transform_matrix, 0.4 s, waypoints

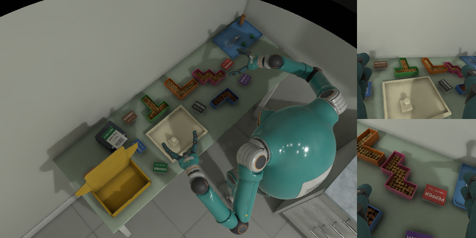R 524 -79 176, 67 42 -61, 61 -78 14, 126, tips 0 -75 146, 12 74 147, -12 74 147. L 254 452 299, 96 -19 -20, -15 -97 17, 126, tips 0 75 145, 12 -74 147, -12 -74 147. Base. Camera -152 787 1714, 32 -25 -91, -52 -85 5
right matrix: 0.418 0.612 0.672 0.524 0.465 -0.779 0.420 -0.079 0.781 0.137 -0.610 0.176; gripper: 0.126; thumb: 0.000 -0.075 0.146; index: 0.012 0.074 0.147; middle: -0.012 0.074 0.147
left matrix: 0.225 -0.155 0.962 0.254 0.137 -0.973 -0.188 0.452 0.965 0.174 -0.198 0.299; gripper: 0.126; thumb: 0.000 0.075 0.145; index: 0.012 -0.074 0.147; middle: -0.012 -0.074 0.147
base: 0.000 0.000 0.000

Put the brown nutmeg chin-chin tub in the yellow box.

right matrix: 0.797 0.376 0.473 0.470 0.323 -0.927 0.192 -0.135 0.511 0.000 -0.860 0.114
left matrix: 0.226 -0.155 0.962 0.254 0.137 -0.973 -0.188 0.452 0.965 0.174 -0.198 0.299
